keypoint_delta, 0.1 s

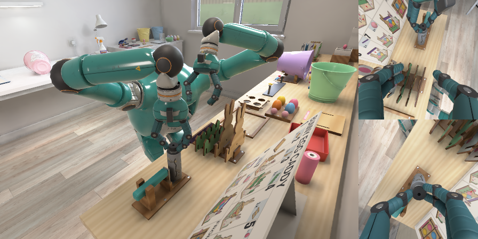R -27 342 447, 1 100 0, 100 -1 -1, 19, tips 0 -18 145, 12 17 147, -12 18 146. L 64 272 604, -20 86 -46, -90 3 44, 59, tips 0 39 145, 12 -37 146, -12 -37 146. Base. Camera 1261, -1 50 87, 100 3 0

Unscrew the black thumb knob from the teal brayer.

R499500497517500489482500511t500511496i500490497m500491497 L499500500497501502505500498t500500500i500500500m500500500 B500500500
